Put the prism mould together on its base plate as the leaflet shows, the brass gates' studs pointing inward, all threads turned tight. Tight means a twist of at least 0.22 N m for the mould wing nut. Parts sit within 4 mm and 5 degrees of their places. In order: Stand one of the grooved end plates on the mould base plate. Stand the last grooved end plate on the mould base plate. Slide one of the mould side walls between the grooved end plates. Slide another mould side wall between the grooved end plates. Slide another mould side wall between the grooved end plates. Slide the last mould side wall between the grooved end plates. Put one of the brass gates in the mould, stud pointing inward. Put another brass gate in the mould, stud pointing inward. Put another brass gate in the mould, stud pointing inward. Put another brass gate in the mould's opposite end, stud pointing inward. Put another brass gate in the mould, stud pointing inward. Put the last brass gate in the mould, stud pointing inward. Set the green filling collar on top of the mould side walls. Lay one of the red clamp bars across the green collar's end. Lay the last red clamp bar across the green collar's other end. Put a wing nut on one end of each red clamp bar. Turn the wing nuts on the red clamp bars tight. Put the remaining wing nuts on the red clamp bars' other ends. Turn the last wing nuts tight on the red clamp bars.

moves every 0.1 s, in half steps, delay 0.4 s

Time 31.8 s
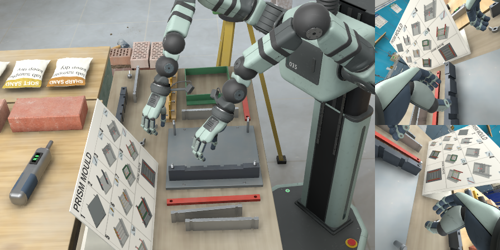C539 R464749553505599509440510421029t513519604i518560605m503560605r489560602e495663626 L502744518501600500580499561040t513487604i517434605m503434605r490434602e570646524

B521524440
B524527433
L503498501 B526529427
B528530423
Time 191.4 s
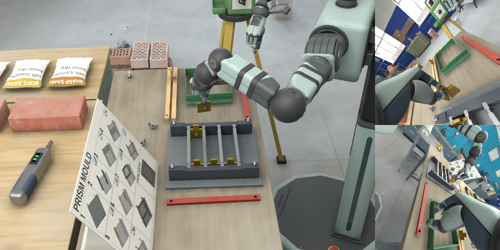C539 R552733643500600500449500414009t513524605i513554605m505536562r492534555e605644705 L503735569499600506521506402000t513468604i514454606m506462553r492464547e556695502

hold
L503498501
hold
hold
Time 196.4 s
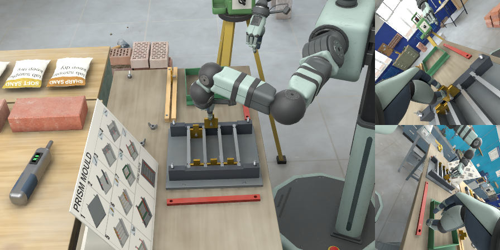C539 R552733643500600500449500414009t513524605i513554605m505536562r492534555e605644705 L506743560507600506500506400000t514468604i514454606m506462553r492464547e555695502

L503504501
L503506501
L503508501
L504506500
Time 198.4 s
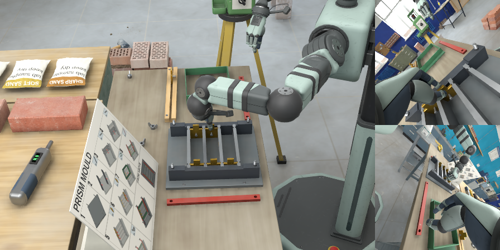C539 R552733643500600500449500414009t513524605i513554605m505536562r492534555e605643705 L506754560511599506498506400000t514468604i514455606m506462553r492464547e553694503

Lt500501500
hold
Li499498500
Lt500500499i499497500
Lt500503499i499494500
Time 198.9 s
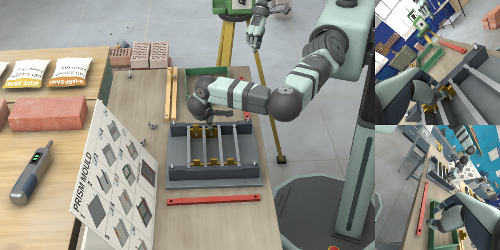C539 R552733643500600500449500414009t513524605i513554605m505536562r492534555e605644705 L506754560511599506498506400000t514469604i514455605m506462553r492464547e553694503

Li499493501
Lt500503500i499492501
Lt500500501i499492502
L503488501t500503501i499486502m500500502r500501504
L503466503i498484502m500501506
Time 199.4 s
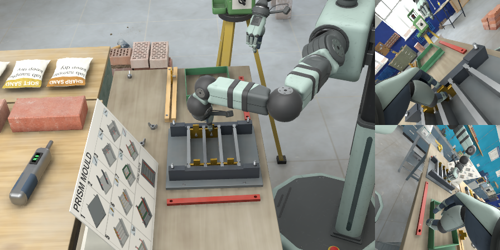C539 R552733643500600500449500414009t513524605i513554605m505536562r492534555e605644705 L506754560512599506498506400000t514471604i514454604m506462553r492464547e553694503

L497452519501492502500t499503500i498485501m500501504r500501504
L488454544501480502500i499500500m500500505r500501505
L479470560499468503500i500505500m500500505
L476484568497464503500i501506500r500501504
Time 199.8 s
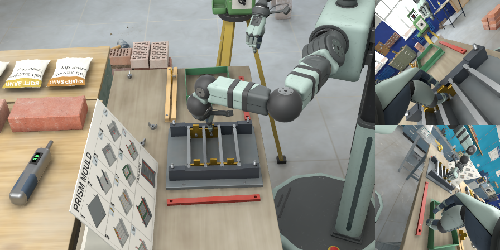C539 R552733643500600500449500414009t513524605i513554605m505536562r492534555e605644705 L506753560512599506499506400005t514474604i514450605m506462553r492464547e553694503

L476494573497462503500m500500502
L474498573499462503500i500502499
L475498575499460503500
L475498575499460503500
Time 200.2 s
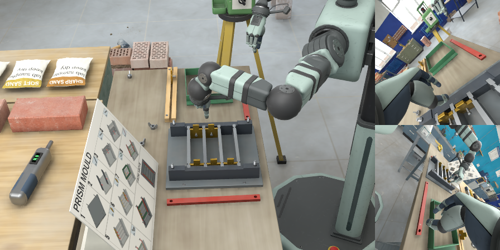C539 R552733643500600500449500414009t513524605i513554605m505536562r492534555e605644705 L503745570509599507515505401012t513477604i512442606m506463561r492466554e553692504

L475498575500462504500
L475498575498462505500
L475498575497462503500e449462566
L475496575499462503500
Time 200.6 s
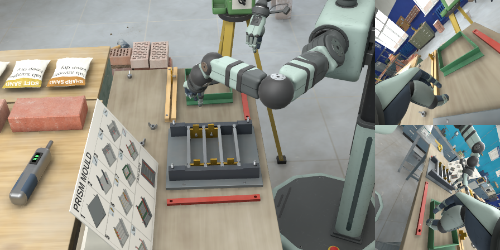C539 R552733643500600500449500414009t513524605i513554605m505536562r492534555e605643705 L497745585506600507542503409010t513477604i513444605m506463562r492467556e548687508

L475498575498462501500
L475496575498462501500
L476498574496462502500
L475498577497462503500
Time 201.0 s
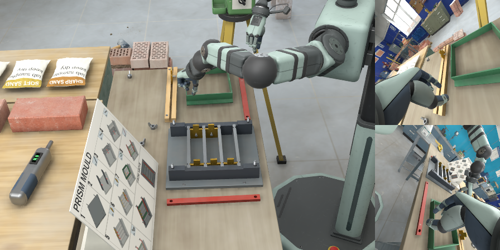C539 R552733643500600500449500414009t513524605i513554605m505536562r492534555e605644705 L491745601503600506565502424010t513477604i513444605m506463562r492467556e539678519

L476498574498462501500
L476498574498462501500
L475498575498462501500
L476498573498462501500
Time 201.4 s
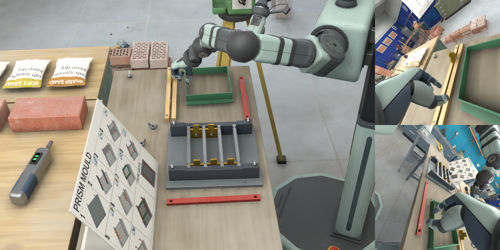C539 R552733643500600500449500414009t513524605i513554605m505536562r492534555e605644705 L485745616501600503584501445010t513477604i513444605m506463562r492467556e529670539

L477498570496462500500
L477498570496464500500
L481504560498470501500
L488512539500480500500
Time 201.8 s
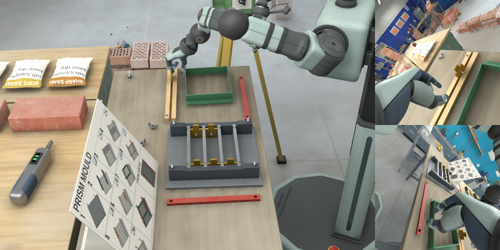C539 R552733644500600500449500414009t513524605i513554605m505536562r492534555e605644705 L479745632500600502596500471010t513477604i513444605m506463562r492467556e525667564

L495514519500488500500
hold
hold
L501498497
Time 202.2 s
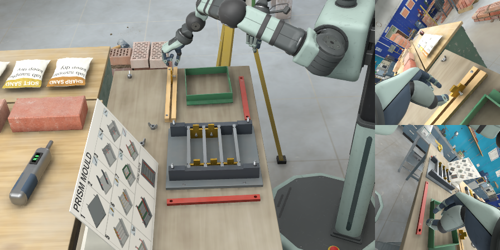C539 R552733644500600500449500414009t513524605i513554605m505536562r492534555e605644705 L474746646501600499600499495010t513477604i513444605m506463562r492467556e527670589

hold
L502500499
hold
hold
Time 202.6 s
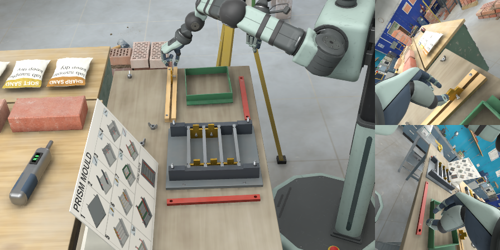C539 R552733644500600500449500414009t513524605i513554605m505536562r492534555e605644705 L473747647501600499600499499010t513477604i513444605m506463562r492467556e528673594

L500500496
hold
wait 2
L503514501501504502500
L503530501501506502500
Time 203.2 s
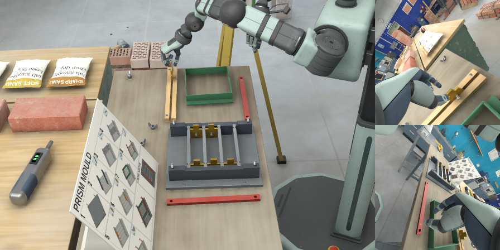C539 R552733644500600500449500414009t513524605i513554605m505536562r492534555e605644705 L473747647501600499600499498010t513477604i513444605m506463562r492467556e528673594

L502538499
L502532499
L504518498
hold
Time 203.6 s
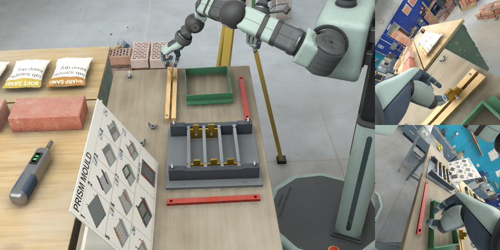C539 R552733644500600500449500414009t513524605i513554605m505536562r492534555e605644705 L473750648500600499600500497010t513477604i513444605m506463562r492467556e528673594

hold
L502498499t500499500
Lt500495500i500503501
hold
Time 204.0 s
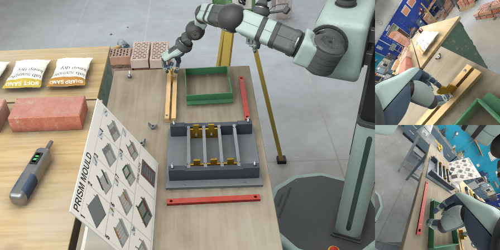C539 R552733644500600500449500414009t513524605i513554605m505536562r492534555e605644705 L473755648500600499600500496010t513477604i513444605m506463562r492467556e527677594

Lt500495500i500504500
Lt500495500i501507500
Lt500496500i501507500
Lt500496500i501506500
Lt500495500i501507499
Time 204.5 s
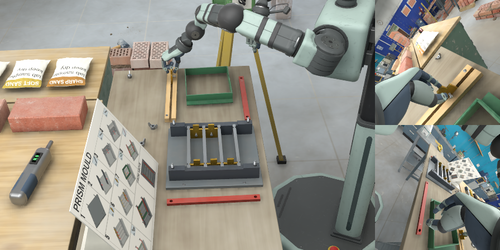C539 R552733644500600500449500414009t513524605i513554605m505536562r492534555e605644705 L473755648500600500600500496005t513473605i513447606m506463562r492467556e527677594

Lt500497499i501504499
Lt500493497i501508497m500500499r500500499
Lt501489495i502512495m500500497r500500497
Lt501488495
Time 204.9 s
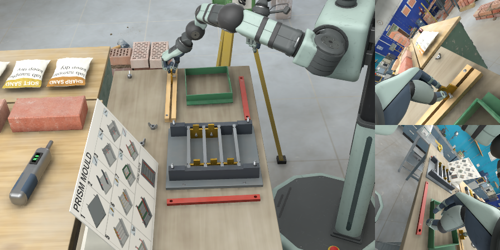C539 R552733644500600500449500414009t513524605i513554605m505536562r492534555e605644705 L473755648500600500600500496000t513469605i514453606m506463562r492467556e527677594

Li502512496m500500497
Lm500500497r500500498
Lt501489496i502512495r500500498
Lm500500497r500500498
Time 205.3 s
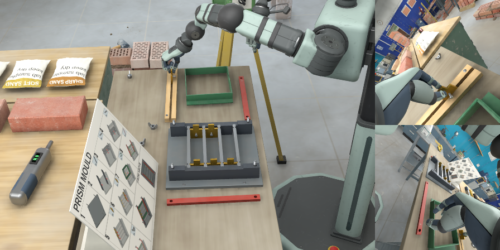C539 R552733644500600500449500414009t513524605i513554605m505536562r492534555e605644705 L473755648500600500600500496000t513468604i514454606m506463560r492466554e527677594

hold
Lm500500498r500500498
hold
Lm500499498r500499498
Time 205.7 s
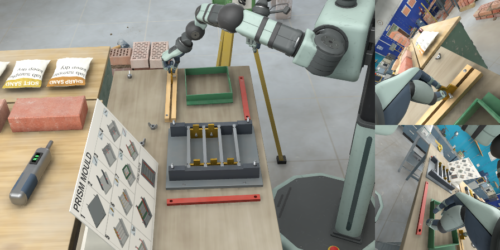C539 R552733644500600500449500414009t513524605i513554605m505536562r492534555e605644705 L473755648500600500600500496000t513468604i514455606m506463557r492466551e527677594

L504496498
hold
hold
L501496497r500499499
hold
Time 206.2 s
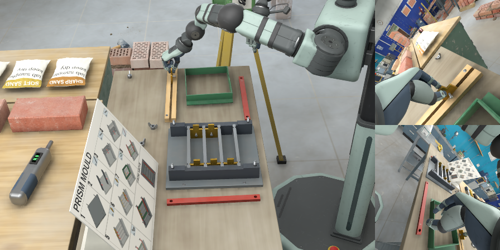C539 R552733644500600500449500414009t513524605i513554605m505536562r492534555e605644705 L473755648500600500600500496000t513468604i514454605m506463554r492466549e527677594

L501488497
L502472499e501494497
L505446496500502500500e502478488
L508418488500506500500
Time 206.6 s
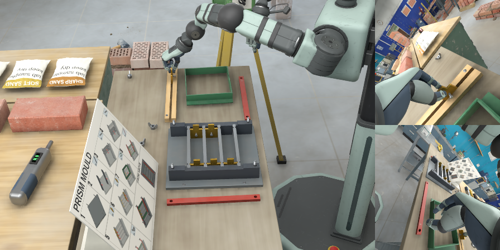C539 R552733644500600500449500414009t513524605i513554605m505536562r492534555e605644705 L473755648500600500600500496000t513468604i514454605m506462553r492465548e527677594

L516412470500514500500
L531428444500526500500
L539458426500534500500
L543480420501538502500
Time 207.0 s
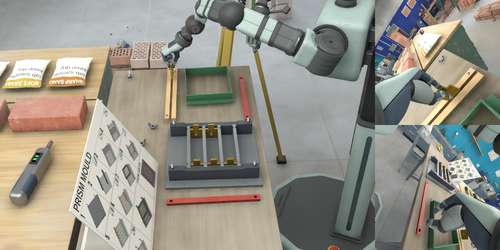C539 R552733644500600500449500414009t513524605i513554605m505536562r492534555e605643705 L473747647500600499600500495000t513468604i514455605m506462553r492465547e527674593

L544494417501540502500
L545498419500540500500e508510371
L545498421500540500500
L545498421500540500500
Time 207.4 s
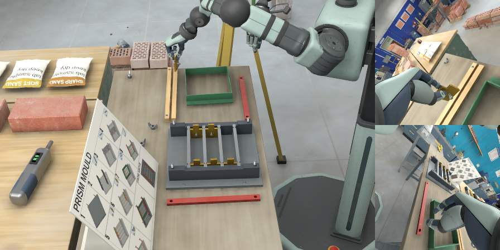C539 R552733644500600500449500414009t513524605i513554605m505536562r492534555e605643705 L480735635499600500597501475000t513468604i514455605m506462553r492465547e527662575

L545498419500540500500
L543498420500540500500
L543498420502540499500
L545500421502538499500
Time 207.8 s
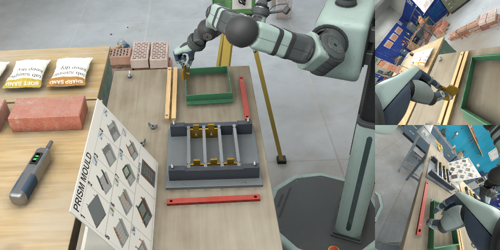C539 R552733643500600500449500414009t513524605i513554605m505536562r492534555e605643705 L488735620498600500587502451000t513468604i514455605m506462553r492465547e529663547

L545500421500538500500t503489496i502511496r500499499
L545498421500540500500
L545498419500540500500
L545498419500540500500
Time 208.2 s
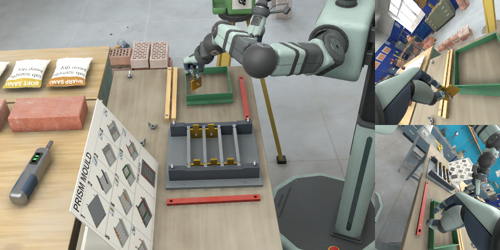C539 R552733643500600500449500414009t513524605i513554605m505536562r492534555e605643705 L498735601498600503566504425000t513468604i514455605m506462553r492465547e539672522

L545498421500540500500
L545498421499540498500
L544500422499540498500e533546486
L542502422499540498500e528522489
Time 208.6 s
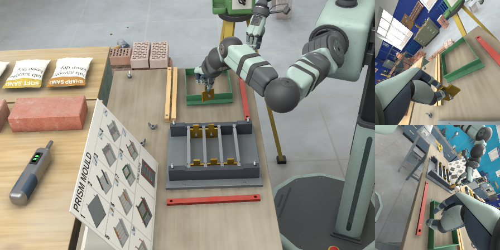C539 R552733643500600500449500414009t513524605i513554605m505536562r492534555e605643705 L507735584498600505541505409000t514468604i515454606m506462553r492464546e552688505

L536510435497532499500e526504489
L524524458497520499500e523500493
L513528479497510499500e514502497
L506514493e502500499
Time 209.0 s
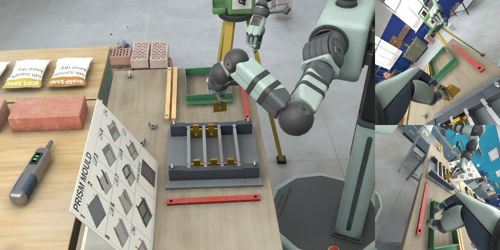C539 R552733643500600500449500414009t513524605i513554605m505536562r492534555e605644705 L516735568499600506513507401000t514468604i515454606m506462553r492464546e561703500

Le500494500
hold
hold
hold
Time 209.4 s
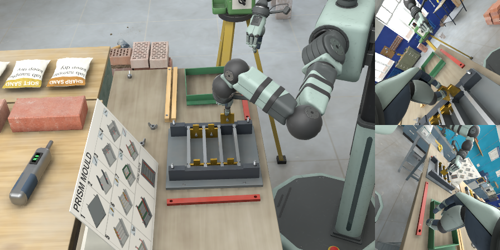C539 R552733643500600500449500414009t513524605i513554605m505536562r492534555e605644705 L520739560500600506500506400000t514468604i515454606m506462553r492464546e566705498

hold
hold
L502498504
hold
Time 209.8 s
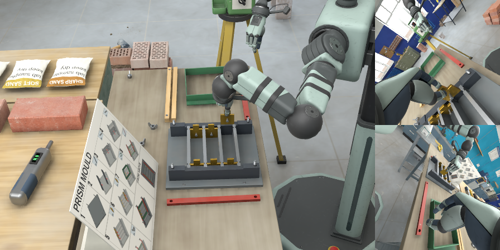C539 R552733643500600500449500414009t513524605i513554605m505536562r492534555e605644705 L520740560500600506500506400000t514468604i515454606m506462553r492464546e566704498

hold
hold
L503504501503498501500
L502510499503496501500
L504514498503496501500
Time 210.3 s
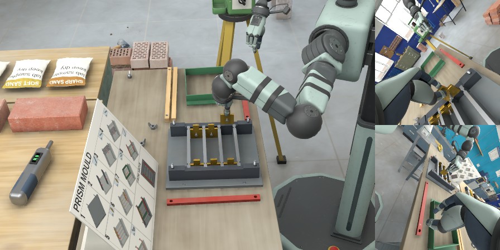C539 R552733643500600500449500414009t513524605i513554605m505536562r492534555e605644705 L520740560501600506500506400000t514468604i515454606m506462553r492464546e566704498

L502512499503496501500e511500495
L502506499
hold
hold
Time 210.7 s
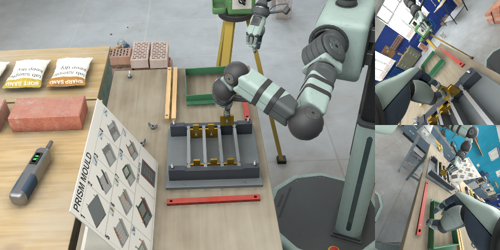C539 R552733643500600500449500414009t513524605i513554605m505536562r492534555e605644705 L519742560500600507501507400000t514468604i515454606m506462553r492464546e567705497

L503498503498502501500
L503500503
L503502501
L503506501501502502500e503488497
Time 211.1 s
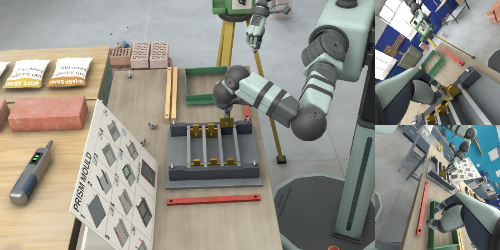C539 R552733643500600500449500414009t513524605i513554605m505536562r492534555e605644705 L519743560500600508503508400000t514468604i515454606m506462553r492464546e569705497

L503508501e506490498
L503506501500500500500e500498500
L503502501
L503500501
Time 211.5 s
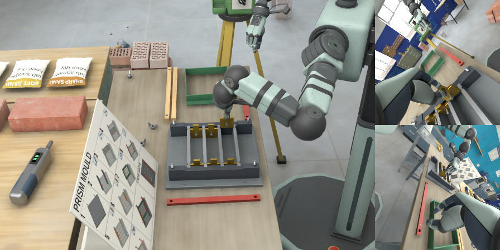C539 R552733643500600500449500414009t513524605i513554605m505536562r492534555e605644705 L519744560499600508502508400000t514468604i515454606m506462553r492464546e568705497

hold
hold
L503510501501500502500
L503522501
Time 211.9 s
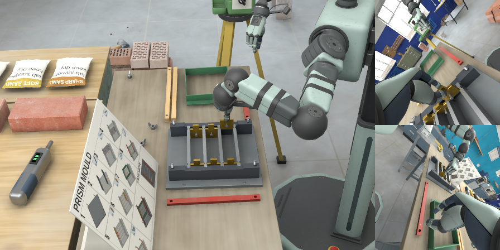C539 R552733643500600500449500414009t513524605i513554605m505536562r492534555e605644705 L519745560499600508501508400000t514468604i515454606m506462553r492464546e569704496

L504532500t503489496i501512495
L504534498
L503528501
L503518501
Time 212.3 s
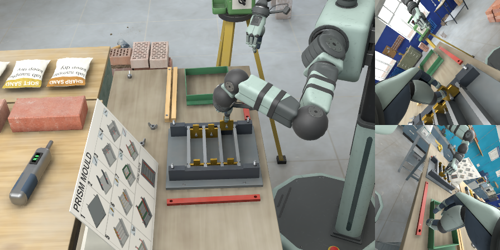C539 R552733643500600500449500414009t513524605i513554605m505536562r492534555e605644705 L519746560499600508501508400000t514468604i515454606m506462553r492464546e569704496

L503508501
L504504500498500501500
hold
hold
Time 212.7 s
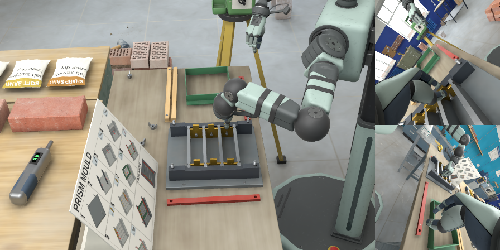C539 R552733643500600500449500414009t513524605i513554605m505536562r492534555e605644705 L519754560499600508501508400000t514468604i514455605m506462553r492464546e571705496

Lt502494498i501505498
Lt500499500i500499500
Lt500501500
hold
Lt500501499i499498500
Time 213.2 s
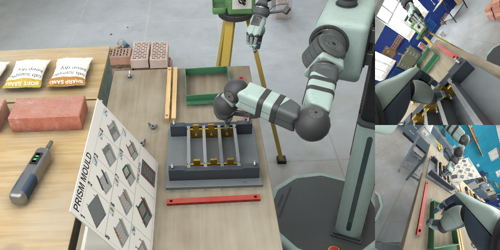C539 R552733643500600500449500414009t513524605i513554605m505536562r492534555e605644705 L519754560498600508501508400000t514468604i514455605m506462553r492464546e571705496

hold
Lt500503500i499495501
Li499494501
Lt501504500i499491501
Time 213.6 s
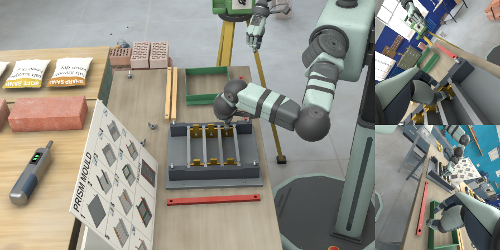C539 R552733643500600500449500414009t513524605i513554605m505536562r492534555e605644705 L519754560498600508501508400000t514470604i514455605m506462553r492464546e571705496

Lt500504500i499487500m500499503r500501504
L503502501t499502500i498486501m500501506
Li498485502m500501504r500501504
Li498486502m499501505r500501505
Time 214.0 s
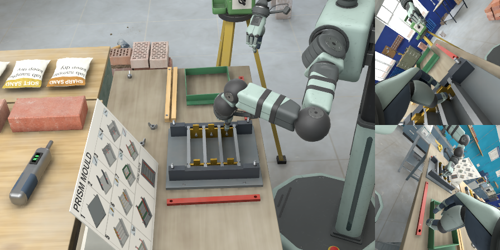C539 R552733643500600500449500414009t513524605i513554605m505536562r492534555e605644705 L519754560498600508501508400002t514473604i514454604m506462553r492464546e571705496

Li498485503m499501503
Li498485503m500501503r500501504
Li497484503m500500502
Li497483503
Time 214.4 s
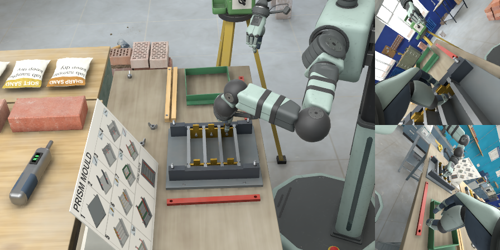C539 R552733643500600500449500414009t513524605i513554605m505536562r492534555e605644705 L519754560498600508501508400007t513476604i514450603m506463558r492465551e571705496

Lt500501501i499494503m500499502
Lt500508502i500488503m500499508r500501504
Lt500520502i499474503m499489529r499499521
Lt500529499i502464501m497464540r498477542
Lt500527497i501463501m498451533r498454542
